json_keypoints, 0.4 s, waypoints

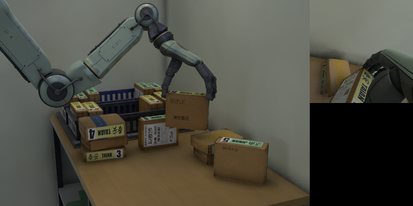R 650 -198 200, -10 -14 -99, 72 -69 2, 115, tips 20 -14 146, 27 132 145, 5 130 149, -16 126 146. Base. Camera -22 -1221 521, 46 84 -27, 88 -48 -1
{"arm": {"points": [662.0, -181.7, 318.2, 601.0, -151.8, 198.4, 698.8, -245.1, 201.6], "thumb": [20.0, -13.5, 145.9], "index": [27.5, 131.6, 144.6], "middle": [5.2, 130.1, 148.6], "ring": [-16.0, 126.2, 145.6]}, "base": [0.0, 0.0, 0.000]}

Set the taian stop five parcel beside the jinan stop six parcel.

{"arm": {"points": [599.2, -140.5, 295.4, 532.5, -142.5, 176.3, 657.3, -179.8, 178.3], "thumb": [17.0, -6.5, 146.9], "index": [26.9, 125.7, 146.8], "middle": [6.2, 118.1, 150.6]}}
